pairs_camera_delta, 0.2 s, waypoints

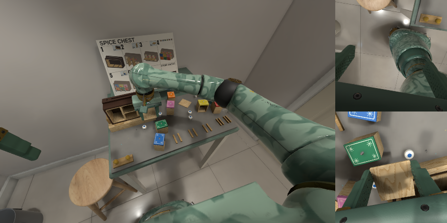R -84 20 533, 1 67 75, -96 22 -18, 60. L -327 95 210, 0 67 74, 96 -20 18, 110. Base. Head -16 48. Camera 1345, 0 -67 -74

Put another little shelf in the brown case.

R: position x=-19 y=+4 z=+1 rotation rx=+0.1 ry=-3.1 rz=-2.7 grip=-10 | L: position x=+0 y=+0 z=+0 rotation rx=+0.1 ry=+0.0 rz=+0.0 | base forward=+0 left=+0 turn_left=+0.0 | head pan=+0.2 tilt=+0.0
